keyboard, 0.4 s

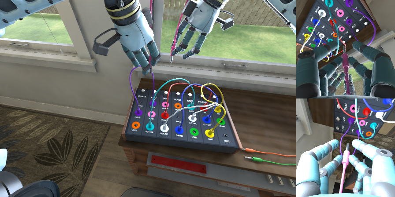R 103 188 381, -36 93 12, 3 14 -99, 23, tips 19 -19 131, 19 20 131, -19 13 134, -19 -12 134. L -9 192 308, 23 93 27, -60 -9 80, 26, tips 18 20 131, 19 -22 131, -19 -12 133, -19 12 133. Base. Camera 537, 0 75 67, 100 0 0

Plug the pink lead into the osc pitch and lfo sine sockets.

R> d24 f60 w16 L> a6 f70 w6 x1
